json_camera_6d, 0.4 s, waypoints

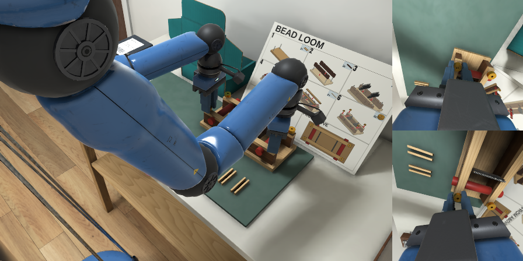R 207 39 877, 1 72 70, 28 -67 69, 19. L 38 -75 997, 1 72 69, 63 -54 56, 19. Base. Camera 734, -1 -72 -69
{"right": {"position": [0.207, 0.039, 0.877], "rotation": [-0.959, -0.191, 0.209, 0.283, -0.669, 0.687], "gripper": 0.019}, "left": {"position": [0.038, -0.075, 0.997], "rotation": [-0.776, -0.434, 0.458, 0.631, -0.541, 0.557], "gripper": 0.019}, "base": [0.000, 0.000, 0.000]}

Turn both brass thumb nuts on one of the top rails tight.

{"right": {"position": [0.207, 0.039, 0.878], "rotation": [-0.391, -0.638, 0.664, 0.920, -0.278, 0.275], "gripper": 0.000}, "left": {"position": [0.039, -0.075, 0.997], "rotation": [-0.009, -0.695, 0.719, 1.000, -0.010, 0.002], "gripper": 0.000}, "base": [0.000, 0.000, 0.000]}
